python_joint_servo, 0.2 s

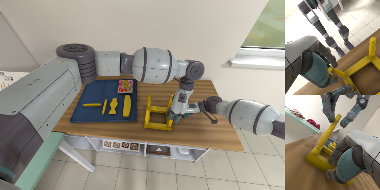R joints 80 52 -91 84 -20 52 69, 631 -140 35, -2 57 -82, -5 82 57, 18, tips 21 38 153, 30 77 154, 6 77 155. L joints 104 11 -97 90 108 -91 -109, 569 -118 155, 18 0 -98, 97 -13 18, 16, tips 21 -40 153, 34 -76 155, 9 -77 154. Torso joints 497. Base. Head 6 46. Camera 183 9 686, 69 7 -72, 10 -99 0
right.servo_j([1.397, 0.905, -1.592, 1.468, -0.357, 0.911, 1.210])
right.gripper.move(0.018)
right.move_thumb(0.021, 0.038, 0.153)
right.move_index(0.030, 0.077, 0.154)
right.move_middle(0.006, 0.077, 0.155)
left.servo_j([1.813, 0.191, -1.698, 1.563, 1.886, -1.591, -1.908])
left.gripper.move(0.016)
left.move_thumb(0.021, -0.040, 0.153)
left.move_index(0.034, -0.076, 0.155)
left.move_middle(0.009, -0.077, 0.154)
torso.move(0.497)
base.move(0.000, 0.000, 0.000)
head.move(0.105, 0.803)

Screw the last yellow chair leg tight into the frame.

right.servo_j([1.398, 0.900, -1.601, 1.460, -0.366, 0.907, 1.220])
right.gripper.move(0.004)
right.move_thumb(0.021, 0.039, 0.153)
right.move_middle(0.006, 0.069, 0.152)
left.servo_j([1.792, 0.274, -1.671, 1.609, 1.896, -1.384, -1.462])
left.gripper.move(0.017)
left.move_index(0.034, -0.076, 0.154)
